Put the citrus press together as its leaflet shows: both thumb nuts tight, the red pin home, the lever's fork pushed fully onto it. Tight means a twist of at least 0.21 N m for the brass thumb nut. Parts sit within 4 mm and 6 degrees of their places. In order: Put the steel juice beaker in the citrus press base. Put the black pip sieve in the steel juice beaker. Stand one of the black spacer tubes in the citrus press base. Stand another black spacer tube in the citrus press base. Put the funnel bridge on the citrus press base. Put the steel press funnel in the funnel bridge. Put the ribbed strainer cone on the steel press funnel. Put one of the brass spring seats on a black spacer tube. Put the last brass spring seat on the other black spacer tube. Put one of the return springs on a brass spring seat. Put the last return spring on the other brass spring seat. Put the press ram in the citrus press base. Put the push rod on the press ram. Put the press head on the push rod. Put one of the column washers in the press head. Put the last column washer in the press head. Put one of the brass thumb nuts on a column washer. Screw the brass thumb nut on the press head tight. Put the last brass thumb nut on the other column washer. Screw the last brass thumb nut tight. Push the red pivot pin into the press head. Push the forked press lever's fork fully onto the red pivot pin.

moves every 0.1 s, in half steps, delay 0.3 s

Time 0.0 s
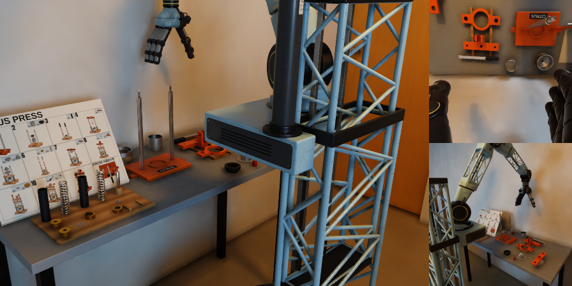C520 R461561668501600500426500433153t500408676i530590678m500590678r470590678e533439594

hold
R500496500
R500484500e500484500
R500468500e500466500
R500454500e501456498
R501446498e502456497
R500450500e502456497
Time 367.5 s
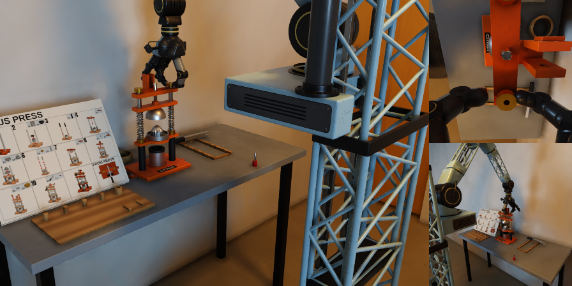C520 R464582627500600500434500575038t500470657i530624657m500531661r470625656e510422570

R503500510m500493498
R482500519m500491497
R469500509
R470500493m500499500
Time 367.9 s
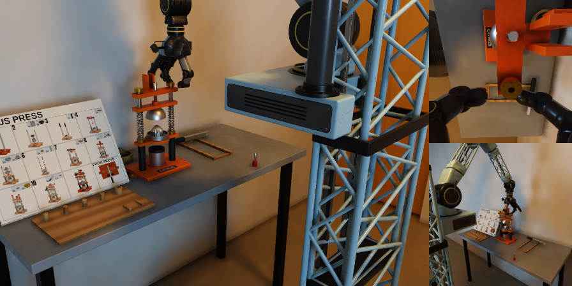C520 R468582629499600500434500575040t500470658i530624657m500532661r470625656e512421572

R484500488m500503501
R495500494m500504502
hold
hold
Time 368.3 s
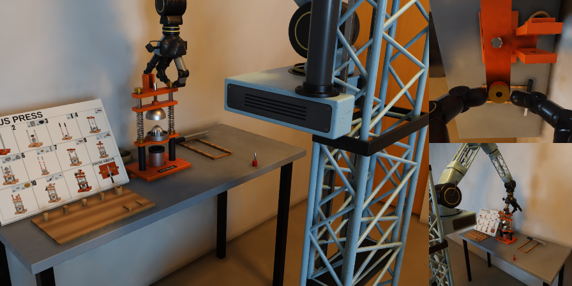C520 R463582630500600500434500575032t500469658i530624657m500524658r470625656e509423572

R502498501500484500500t500499500m500502500
R502498501500468500500
R502500501500456500500
R503500500500450500500
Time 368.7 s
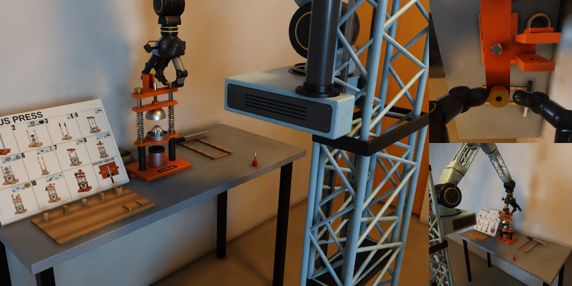C520 R462582629500600500434500575035t500469658i530624657m500528660r470625656e509423572

R501498498500456500500
R500498500500468500500
R500500500500484500500
hold
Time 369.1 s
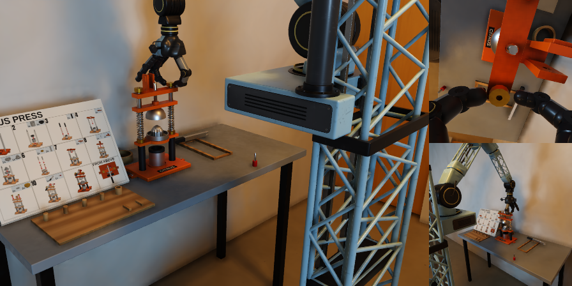C520 R463582629500600500415500552038t500469658i530624657m500529660r470625656e512423575

hold
hold
Rt500504500m500496500
R500502500t500508500m500493500
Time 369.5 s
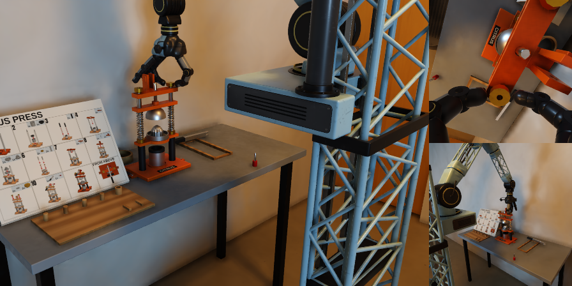C520 R463582629500600500408500539038t500469658i530624657m500530660r470625656e513423576

Rt500511500m500490500
Rt500499500m500499500r500499501
Rt500501498i500497503m500495497r500497503
Rt500507495i500494505m500487492r500493506
Rt500514492i500493506m500478487r500493506
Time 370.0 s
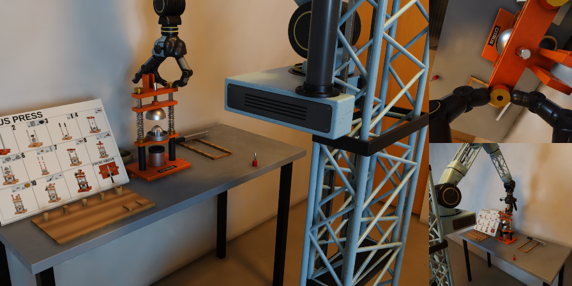C520 R463582629500600500408500539025t500475658i530624657m500523660r470625656e513423576

Ri500492506m500480489r500492506
Rt500515493i500492506m500478489r500492506
Ri500492506r500492506
Rt500515493i500492505r500492505
